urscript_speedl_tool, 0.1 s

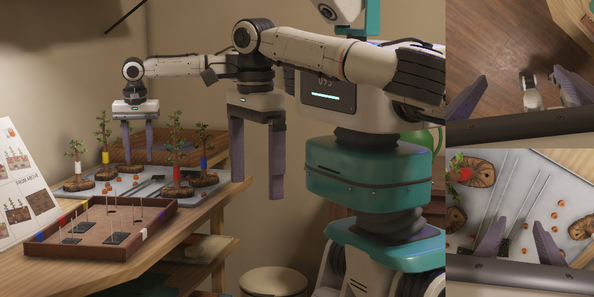R -253 454 2108, 1 99 11, -100 0 3, 52. L 52 328 1277, 0 100 0, -45 0 89, 128. Base. Camera 559, 0 20 98, 100 2 0

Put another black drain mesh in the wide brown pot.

speedl(in_tool([-0.220, -0.058, 0.023, -0.01, -0.07, -0.12]), a=5) # right
rq_move(152) # right
speedl(in_tool([0.000, 0.000, 0.000, 0.00, 0.00, 0.00]), a=5) # left
rq_move(0) # left
set_base([0.000, 0.000, 0.00])
